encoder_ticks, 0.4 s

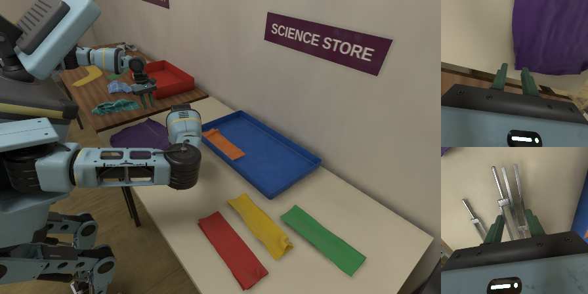R joints 109 35 -88 97 80 -87 -28, 527 -163 43, 1 0 -100, 100 0 1, 45. L joints 124 43 -101 84 104 -74 -52, 584 238 91, 0 -21 -98, -100 1 0, 29. Torso joints 373. Base. Camera 105 -842 714, 53 58 -62, 75 -66 2
3286,2447,1049,3150,2963,1059,1730,45,3454,2535,894,3002,3228,1205,1452,29,373,0,0,2048

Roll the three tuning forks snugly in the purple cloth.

3291,2368,1059,3128,2963,1038,1771,39,3454,2535,894,3002,3228,1205,1452,29,373,0,0,2048
